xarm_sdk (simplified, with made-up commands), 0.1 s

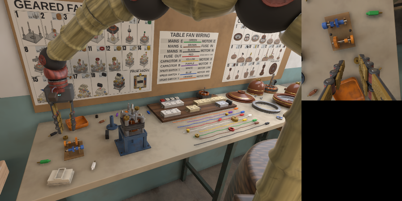R 409 707 67, -1 -1 -100, -27 96 0, 34. Camera -174 368 459, 91 -1 -41, 1 -100 4
arm.set_servo_cartesian([409.2, 706.9, 67.3, -179.8, -0.6, -164.2])
arm.set_gripper_position(217)

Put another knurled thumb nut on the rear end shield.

arm.set_servo_cartesian([413.1, 723.6, 48.5, -180.3, -0.2, -156.2])
